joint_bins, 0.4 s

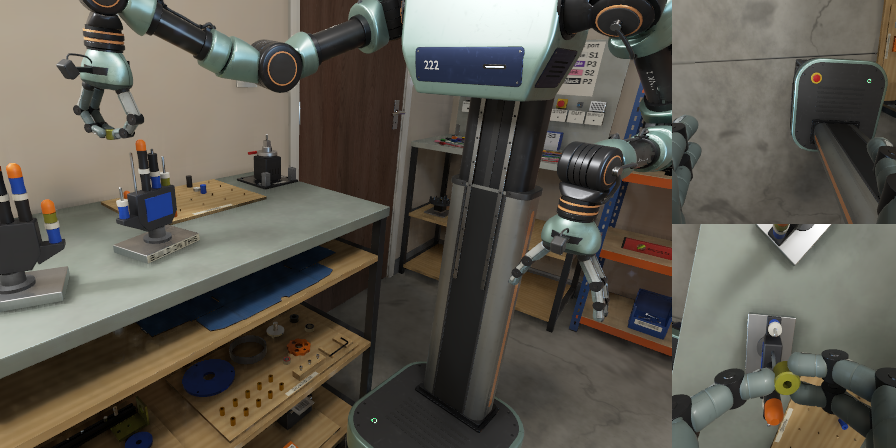R joints 61 12 52 1 -110 51, 669 -369 1092, 5 -9 -99, 48 -87 10, 7, tips 0 -14 129, 12 11 130, -12 11 131. L joints -53 15 141 9 -88 102, 151 262 862, 0 0 -100, 0 -100 0, 126, tips 0 75 145, 12 -74 147, -12 -74 147. Torso joints 801. Base. Camera 893 443 1226, -65 -67 -36, -72 69 4

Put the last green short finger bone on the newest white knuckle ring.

114 127 120 130 150 129 0 128 128 128 128 128 128 128 128 128 128 128 128 128 128 128 255 128 128 128 128 128 128 128 128 128 128 128 128 128
